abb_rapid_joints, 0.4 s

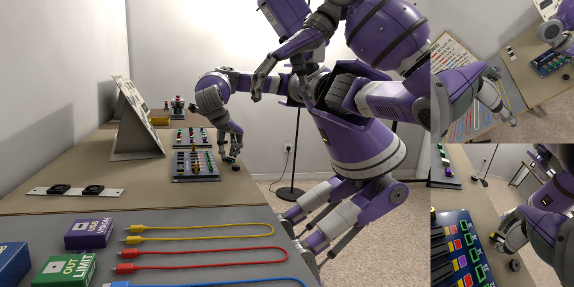R joints 131 -7 -101 73 -58 109 42, 412 67 31, 0 0 -100, -78 -62 0, 31, tips 15 25 124, 24 71 125, 6 72 125, -10 40 66. L joints 148 97 -61 127 100 -100 31, 348 367 259, 0 0 -100, -100 0 0, 96, tips 15 12 123, 21 -106 124, 4 -106 125, -13 -107 122. Torso joints 280. Base. Camera 565 965 317, -11 -96 -26, -99 12 1
T_ROB_R: MoveAbsJ [130.5,-6.6,-100.8,72.6,-57.8,109.3,41.8], vmax, fine, tool0;
T_ROB_R: g_MoveTo 31.3;
T_ROB_R: Set_thumb [15.0,25.1,123.8];
T_ROB_R: Set_index [23.6,70.6,125.3];
T_ROB_R: Set_middle [6.2,72.1,125.2];
T_ROB_R: Set_ring [-9.9,40.3,65.8];
T_ROB_L: MoveAbsJ [148.2,97.0,-61.5,127.1,100.2,-100.5,31.4], vmax, fine, tool0;
T_ROB_L: g_MoveTo 96.0;
T_ROB_L: Set_thumb [15.1,12.3,123.0];
T_ROB_L: Set_index [21.1,-105.7,124.2];
T_ROB_L: Set_middle [3.9,-106.4,125.1];
T_ROB_L: Set_ring [-12.5,-106.9,121.5];
Set_torso [279.8];
Set_base [0.0,0.0,0.0];

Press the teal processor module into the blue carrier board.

T_ROB_R: MoveAbsJ [127.7,-6.3,-98.6,72.4,-60.8,110.3,43.0], vmax, fine, tool0;
T_ROB_R: g_MoveTo 21.2;
T_ROB_R: Set_thumb [14.9,28.1,124.2];
T_ROB_R: Set_index [23.6,63.9,125.7];
T_ROB_R: Set_middle [6.1,66.5,125.3];
T_ROB_R: Set_ring [-9.9,40.3,66.9];
T_ROB_L: Set_thumb [15.1,12.0,123.1];
T_ROB_L: Set_middle [4.0,-106.5,125.0];
